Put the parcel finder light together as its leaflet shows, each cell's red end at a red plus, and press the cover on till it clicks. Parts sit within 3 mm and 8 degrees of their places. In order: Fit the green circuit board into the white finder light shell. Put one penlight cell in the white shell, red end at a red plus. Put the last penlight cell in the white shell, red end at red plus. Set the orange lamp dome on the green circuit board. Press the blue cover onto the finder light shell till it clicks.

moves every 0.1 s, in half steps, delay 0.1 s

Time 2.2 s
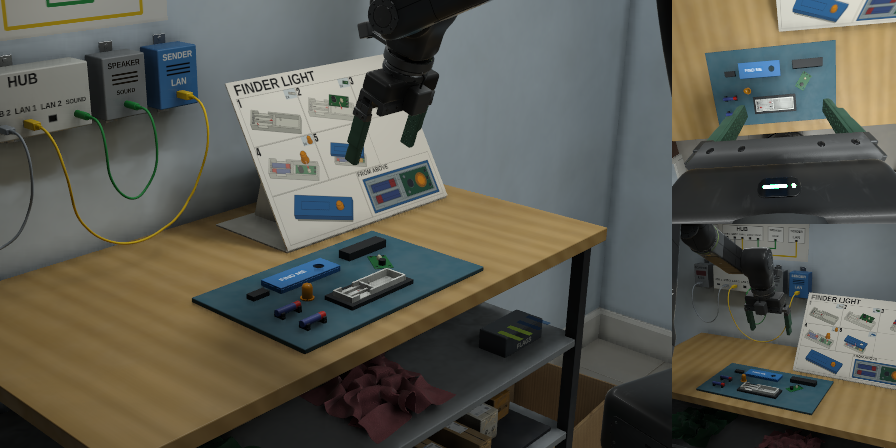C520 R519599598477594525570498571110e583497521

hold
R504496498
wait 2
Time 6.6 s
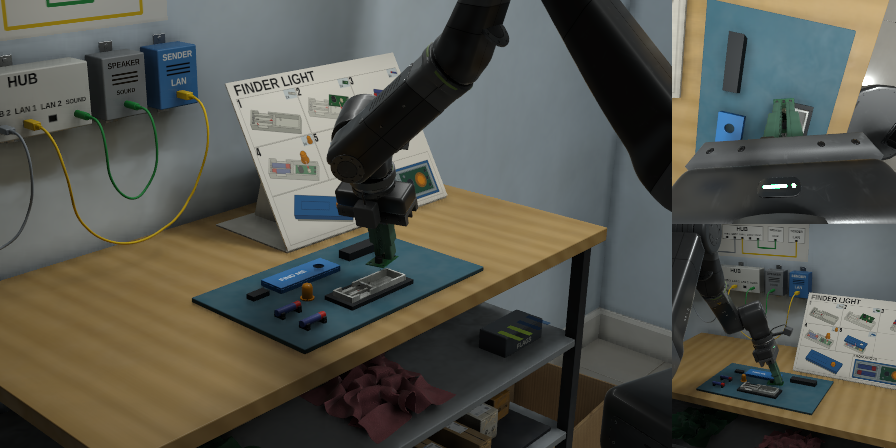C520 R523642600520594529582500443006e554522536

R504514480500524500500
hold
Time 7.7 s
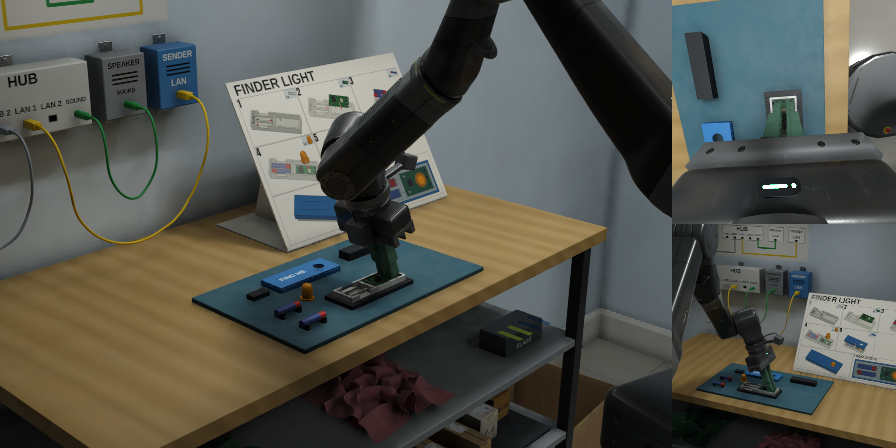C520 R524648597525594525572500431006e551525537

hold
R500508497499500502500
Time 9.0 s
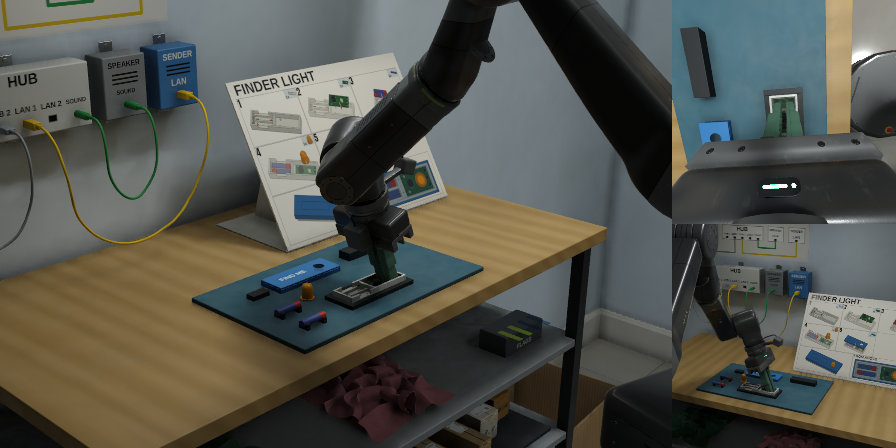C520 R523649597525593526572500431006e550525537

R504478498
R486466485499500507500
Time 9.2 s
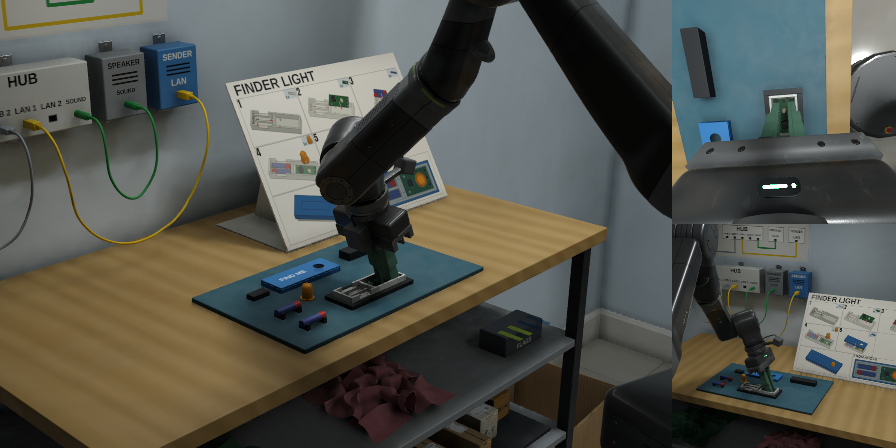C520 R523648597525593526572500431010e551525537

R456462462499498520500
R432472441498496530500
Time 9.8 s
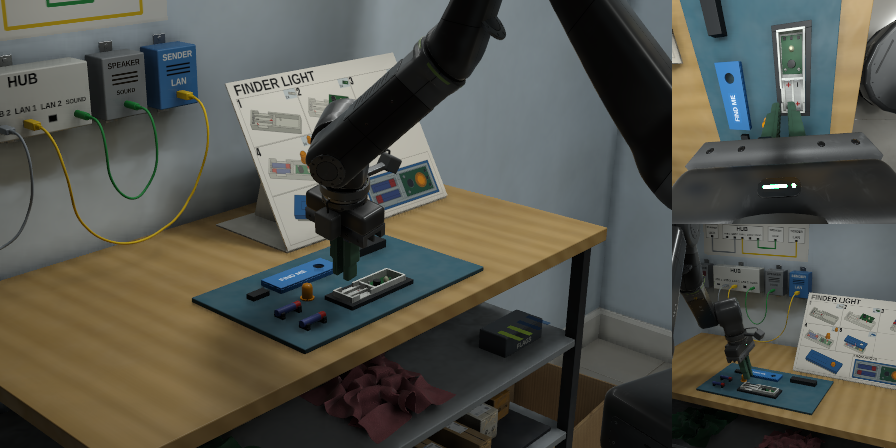C520 R501641579494597525572522434010e552516523

R432504441498496530500
R455504461499496520500
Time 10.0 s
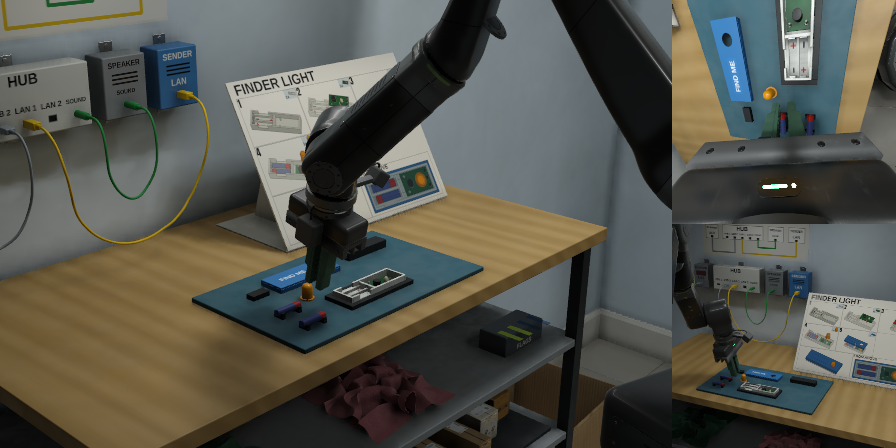C520 R494641573484596524571529435010e552516521

R480502483499498510500
hold
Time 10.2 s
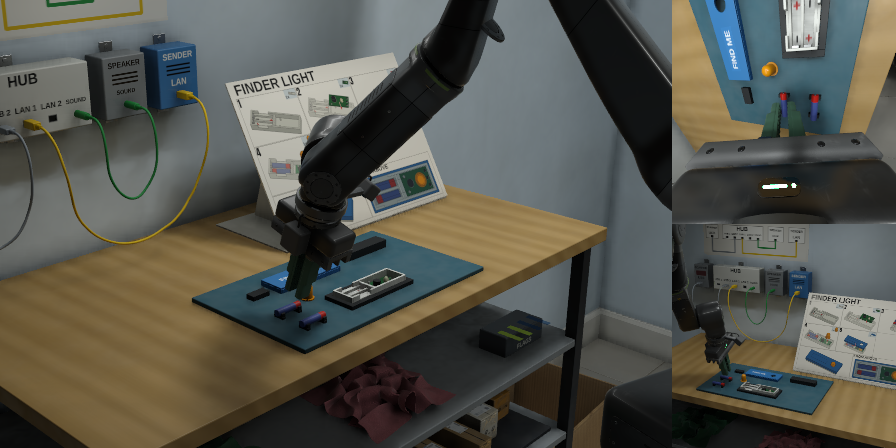C520 R488642568475594524569534436010e550516519

hold
R500506500500500500507
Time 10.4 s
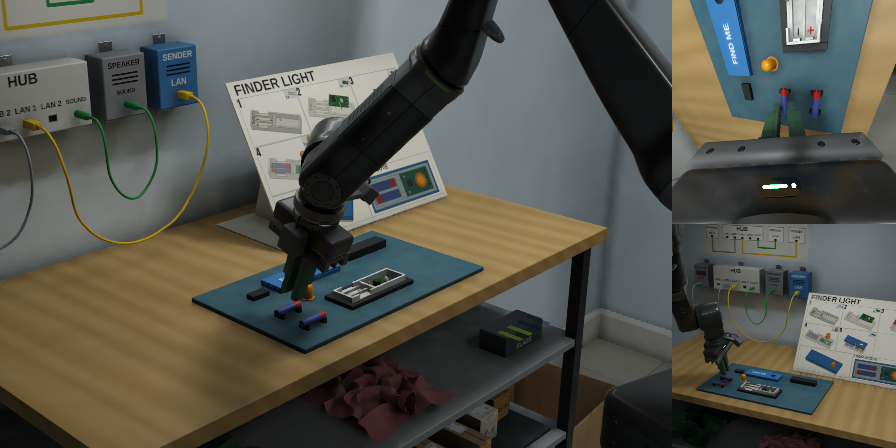C520 R488642568475594524569535436010e550516519

R496514502500502500500
R495518503
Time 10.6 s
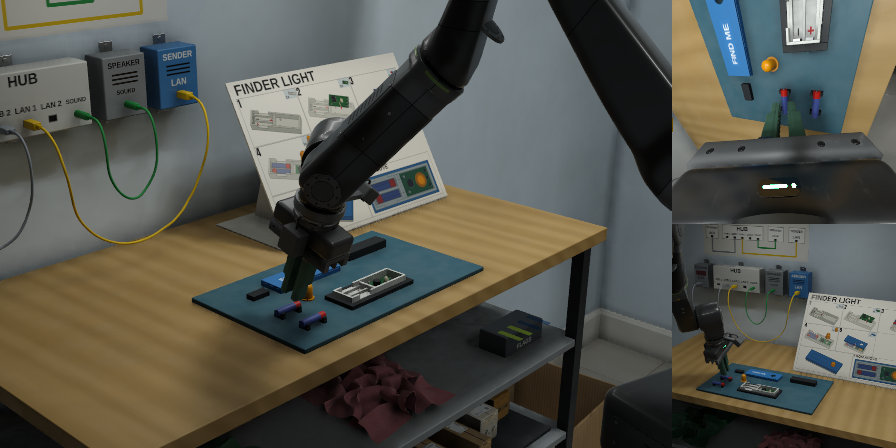C520 R488643568475594524568535436012e549518519

R496518502500502500500
R497518503
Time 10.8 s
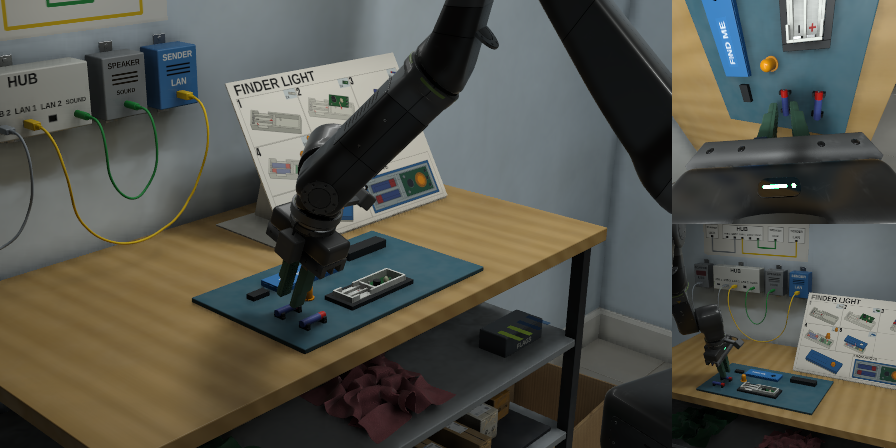C520 R487645569475594524568534435017e548519520

R497516503
R500510503
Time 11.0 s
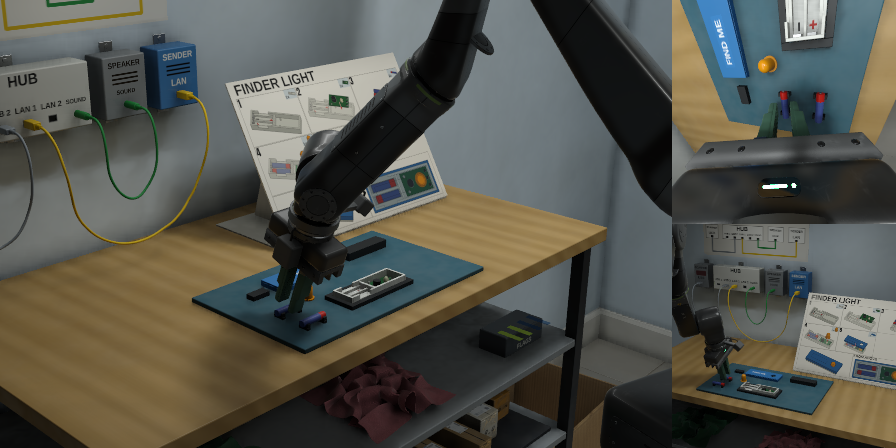C520 R486647569475594524568534435017e547520520

hold
hold
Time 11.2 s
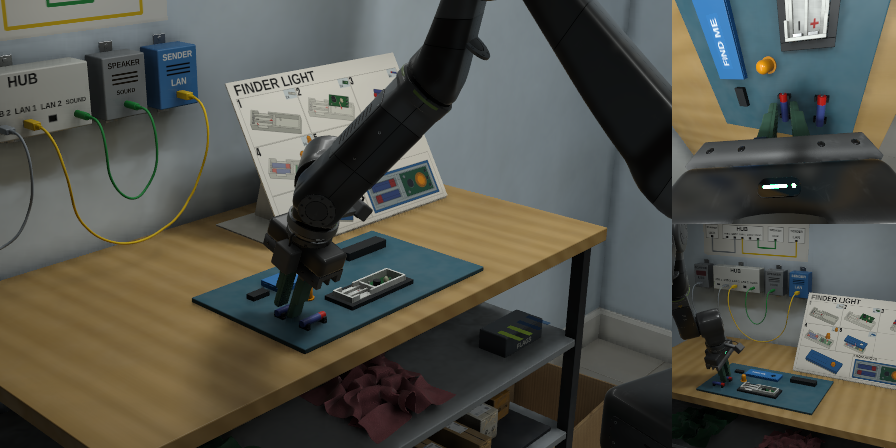C520 R486649569475594524568534435017e546521521

R501496498502500501490
hold
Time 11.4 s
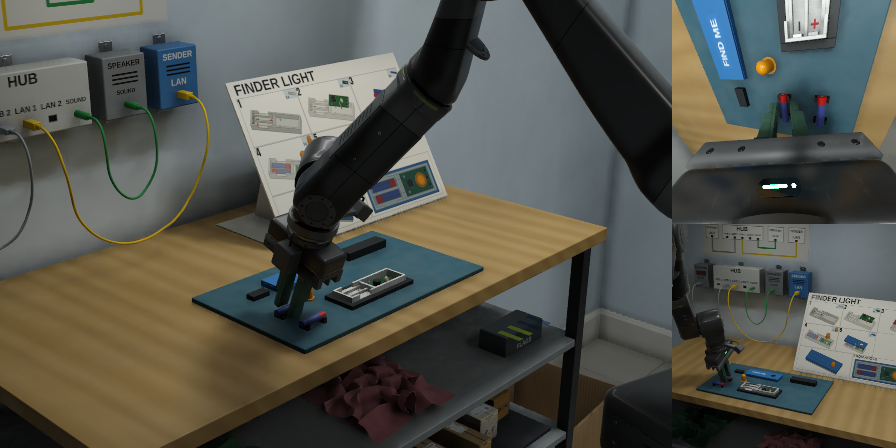C520 R486649569475594524568534435017e546521521

hold
hold
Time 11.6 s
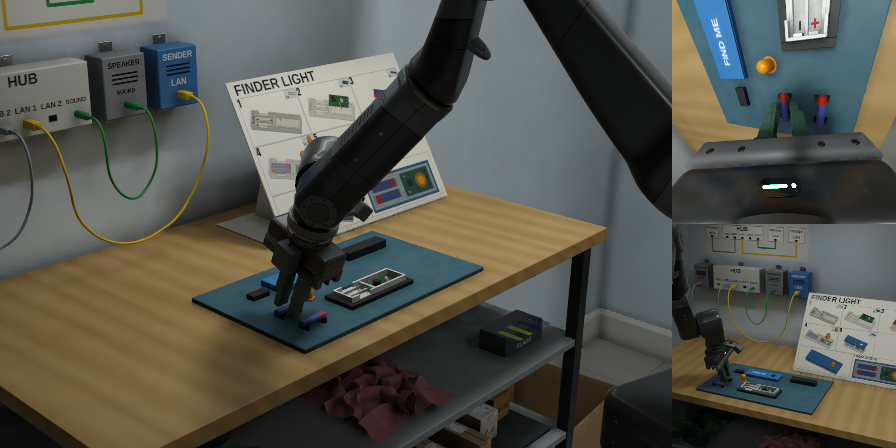C520 R486649569475594524567535435010e546521521

hold
hold
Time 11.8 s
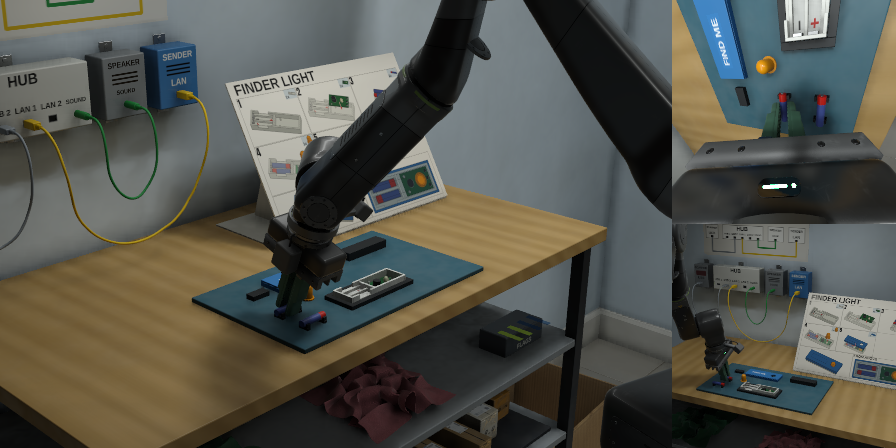C520 R486649569475594524567535435009e546521521

R503496500499500502497
R503484500
R507470504498500499500
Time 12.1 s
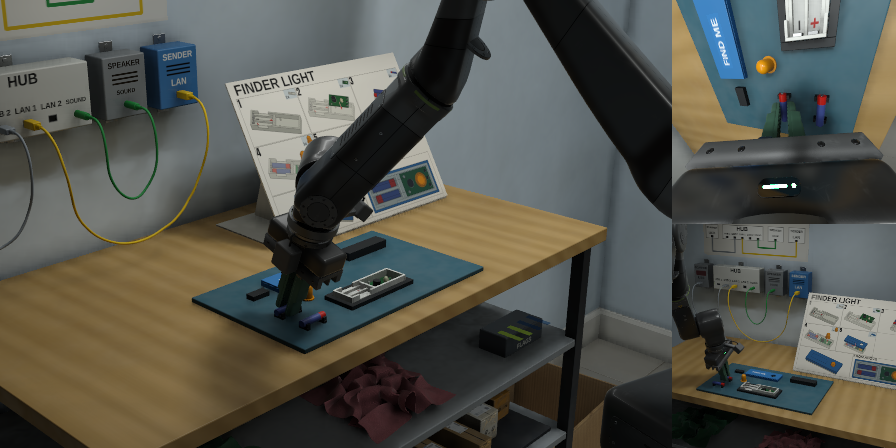C520 R486648569475594524567535435009e546521521

R533466520494500492500
R562470541486500485500
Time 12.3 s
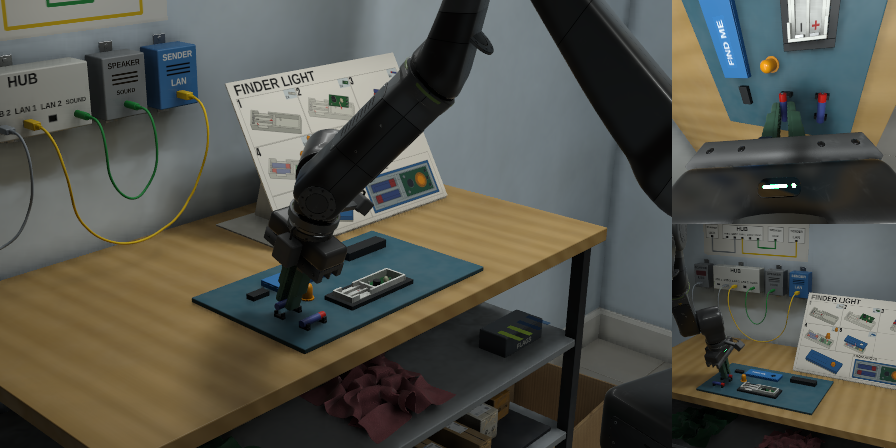C520 R487645570476594523568533434009e550518521

R582484552482500481500
R586500556482500481500
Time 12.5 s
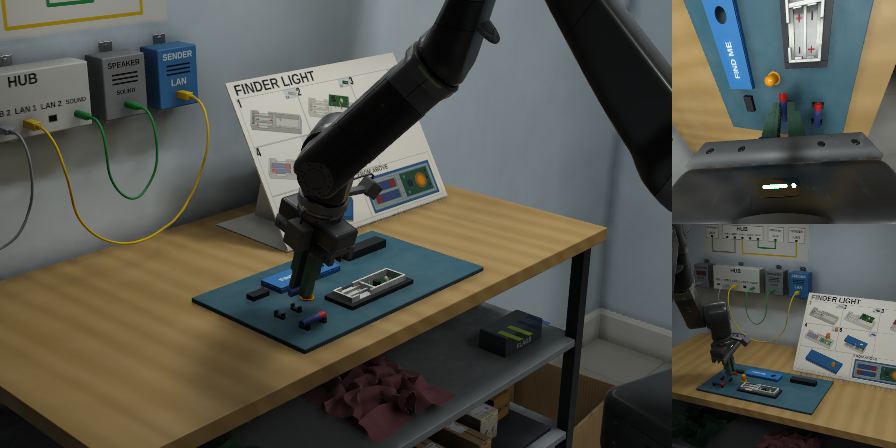C520 R493642574480596519569527433009e552517523

R573514547483500483500
R555520534488500487500
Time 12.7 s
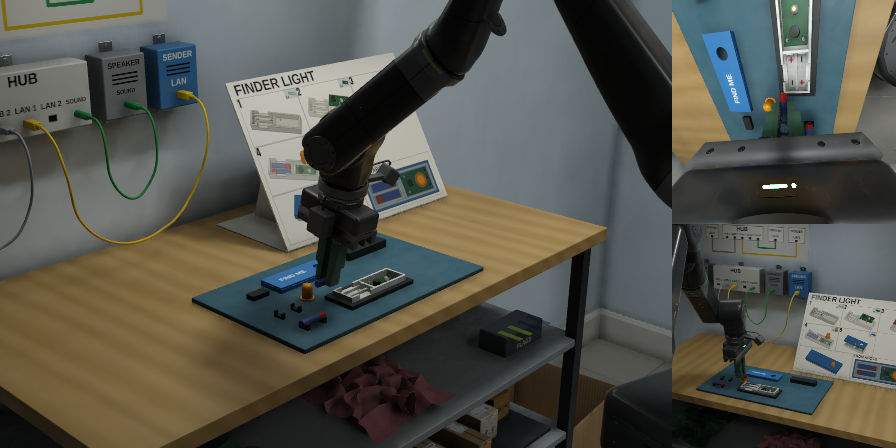C520 R504643582488599510571515431009e555518531

R531514516494500492500
R512504505
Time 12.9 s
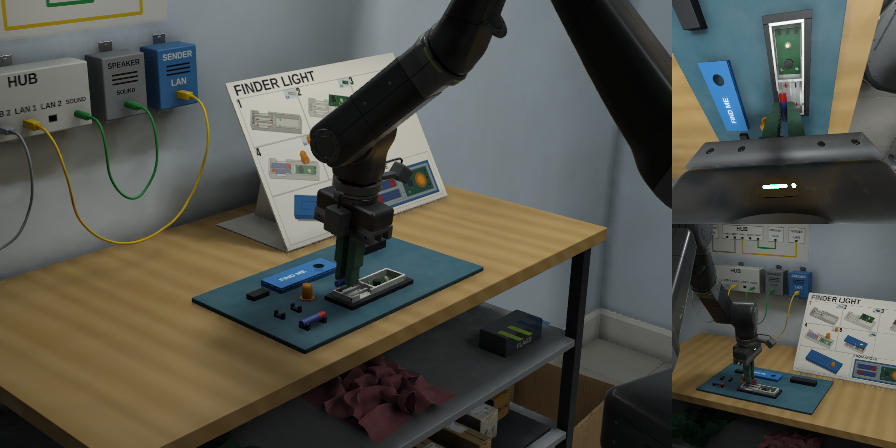C520 R509645585493600506571509431009e556519534

hold
hold
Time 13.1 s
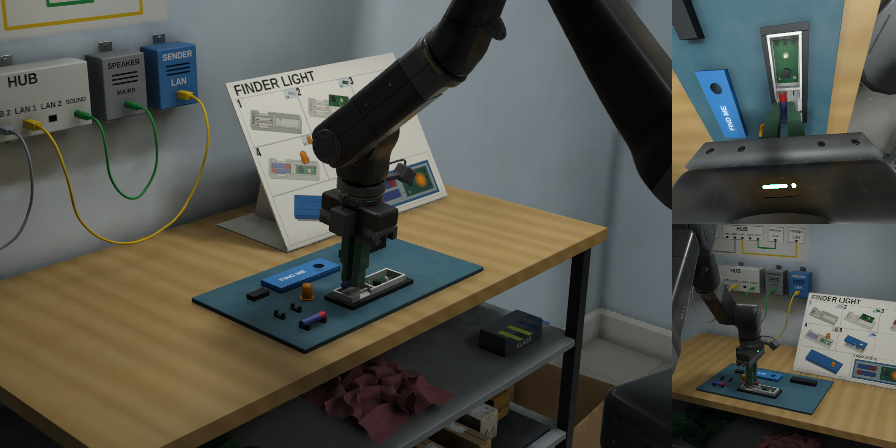C520 R510645585493600506572509431009e555519534

R498504499
R497508497503500500500
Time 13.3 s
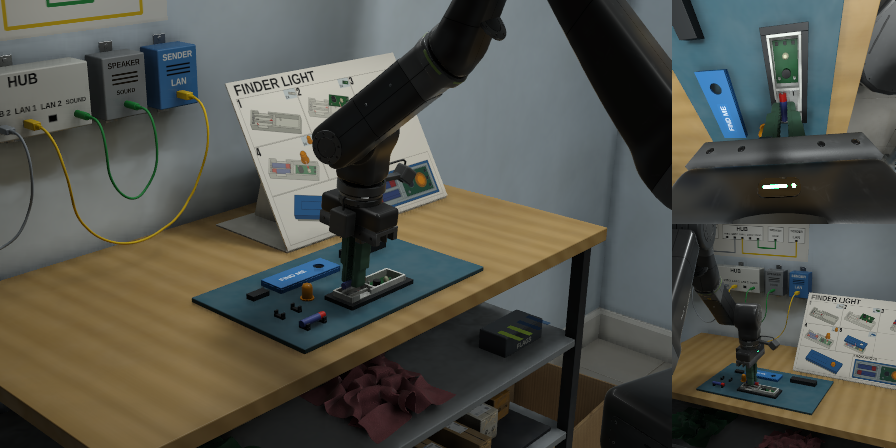C520 R509646585493600506572509431009e555519534

R498508496
R501504496
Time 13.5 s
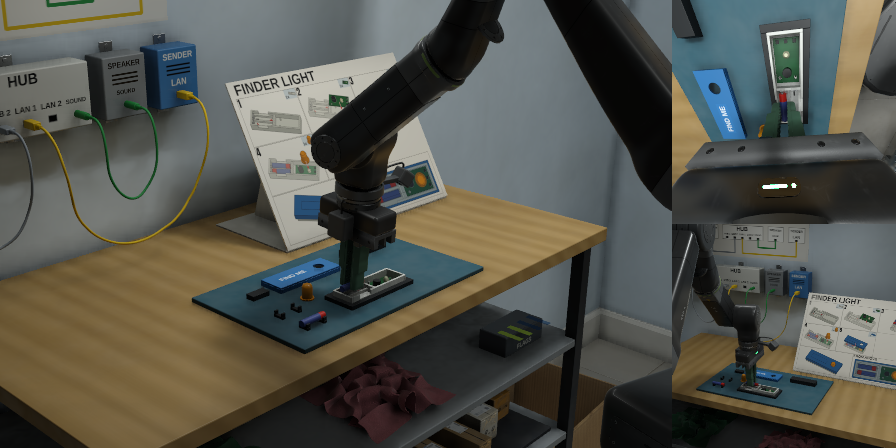C520 R509647585494600507572509431009e554520534

R501504498
R503508500
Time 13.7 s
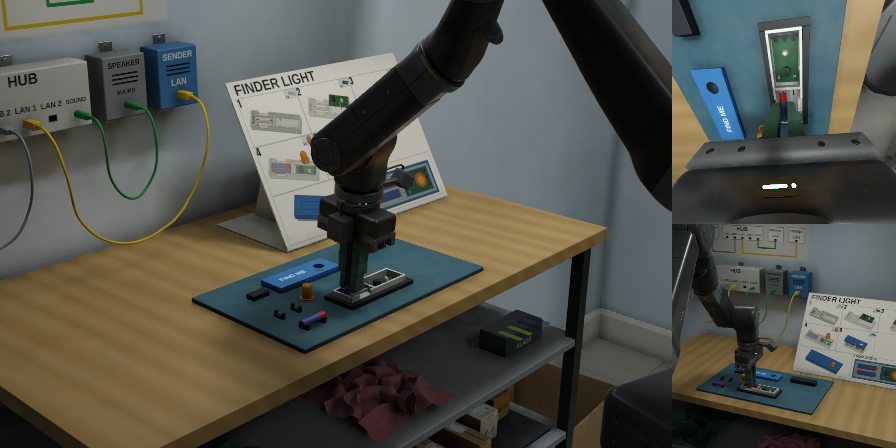C520 R509647584494600507572509431009e554520534

hold
hold
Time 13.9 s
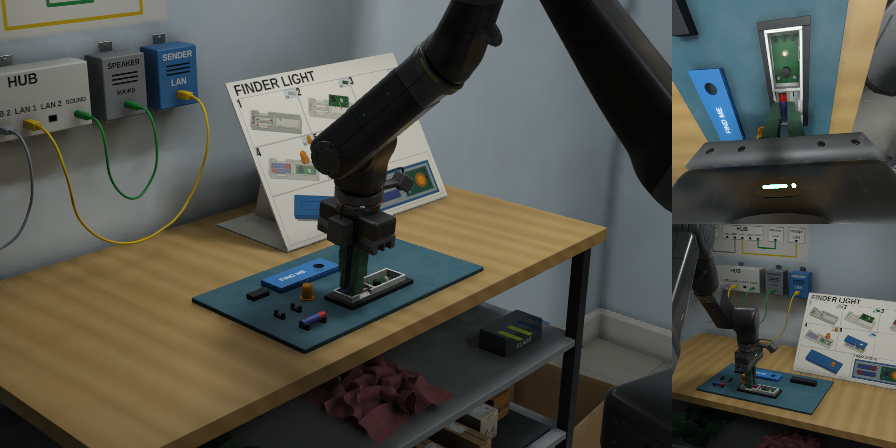C520 R509648584494600507572509431009e554521534

hold
R500498500500502500508
hold
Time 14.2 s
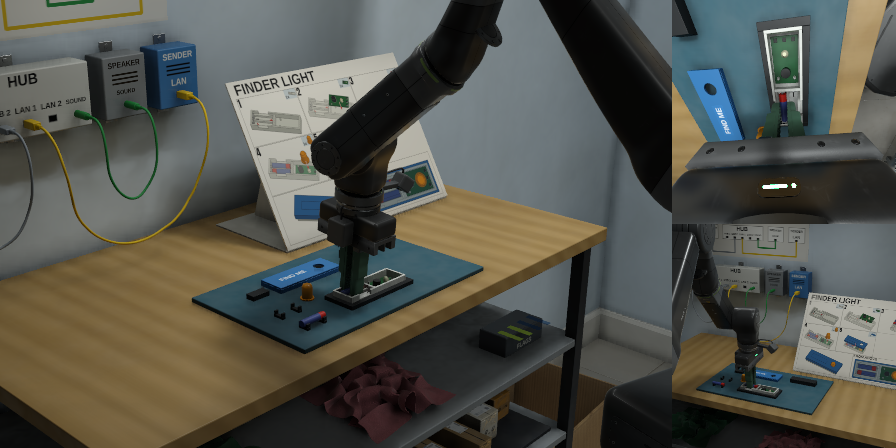C520 R509648584494600507572509431009e554521534

hold
hold
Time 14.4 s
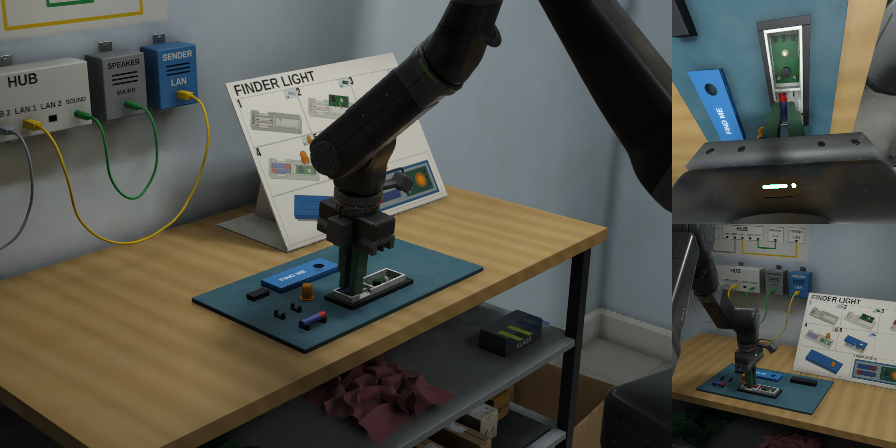C520 R509648584494600506571509430014e554521534

R500490503
R503476500
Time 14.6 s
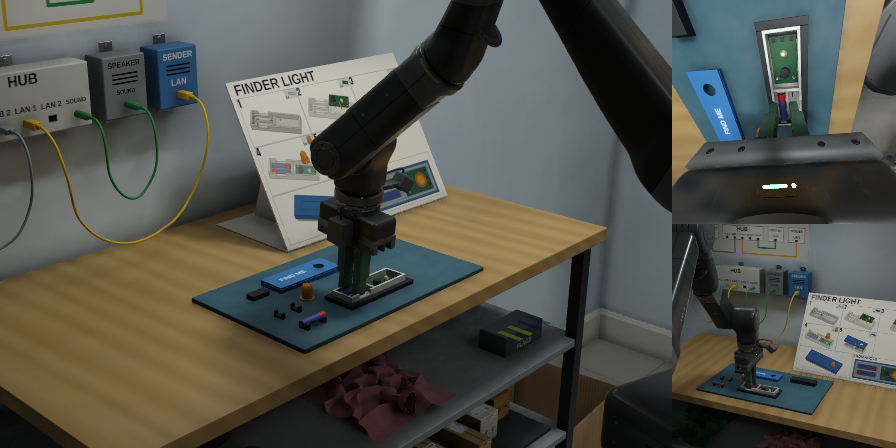C520 R509648585494600507571509430017e554521534

R496466480505498504500
R480466450509498511500
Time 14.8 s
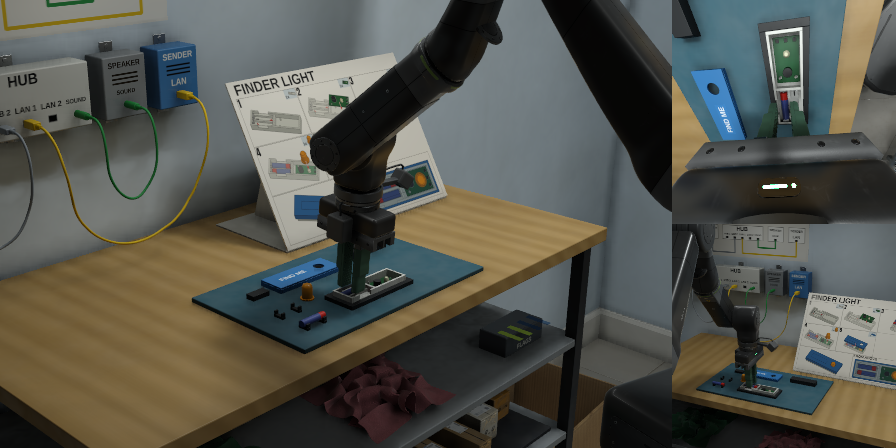C520 R509646585494600507571509430017e555520534

R467474426514500515500
R461488413517500517500
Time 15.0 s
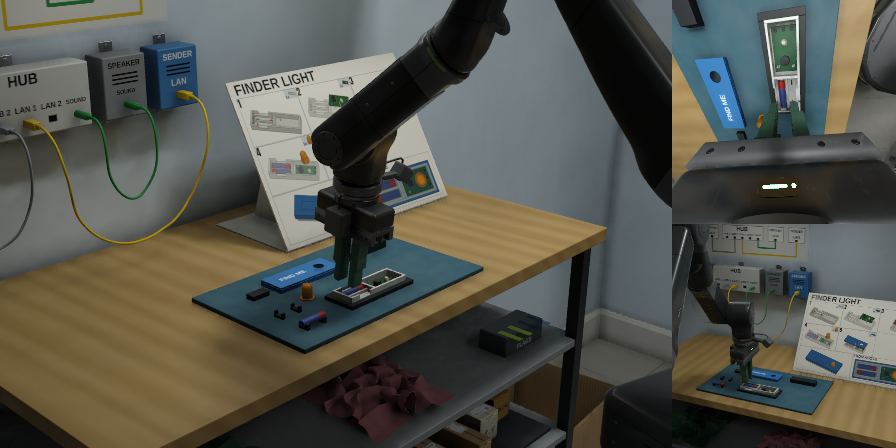C520 R505642578489599511571516431017e556514525

R462498416517500517500
R468504430515500516500
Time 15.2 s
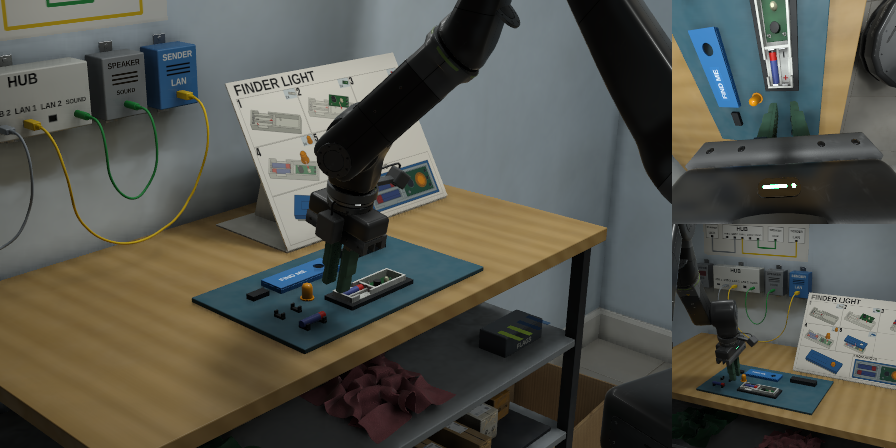C520 R502641570484597516570523432017e556513522

R480506450509500511500
R493502478503500505500
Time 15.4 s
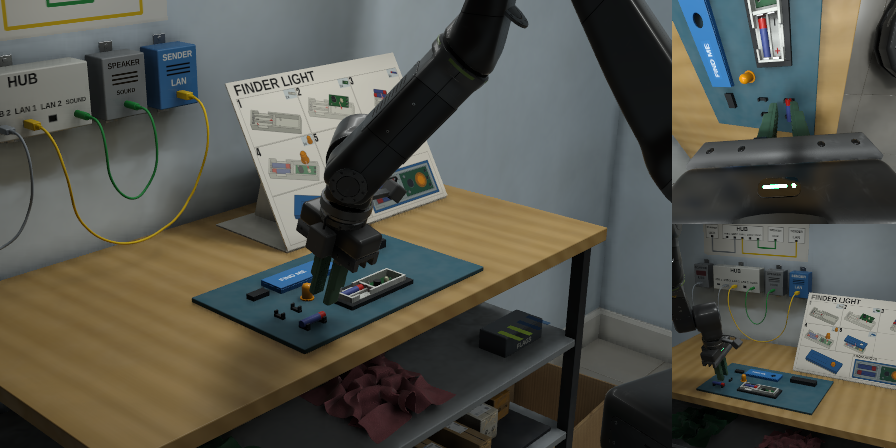C520 R498642562478595523568531434017e554512516

hold
hold
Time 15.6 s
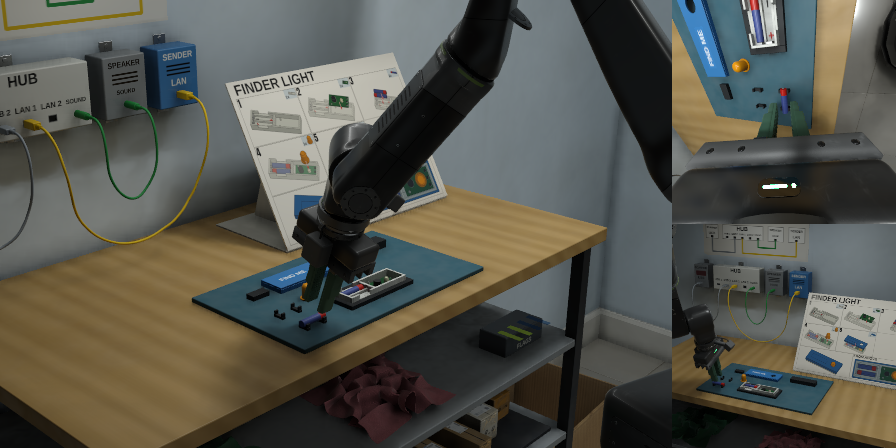C520 R497642559477594524568534435017e554512514

hold
R499516502499500502500
